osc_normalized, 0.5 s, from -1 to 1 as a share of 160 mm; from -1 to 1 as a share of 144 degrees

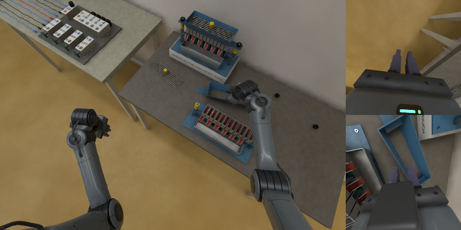R 664 -229 120, 39 1 -92, 85 -40 35, 26. L 361 370 107, 0 0 -100, 100 0 0, 17. Base. Camera 215 9 867, 36 6 -93, 16 -99 0

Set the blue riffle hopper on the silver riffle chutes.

[-0.023, -0.092, -0.272, -0.065, -0.012, 0.086, 0.44, 0.000, 0.000, 0.000, 0.000, 0.000, 0.000, 0.64, 0.000, 0.000, 0.000]
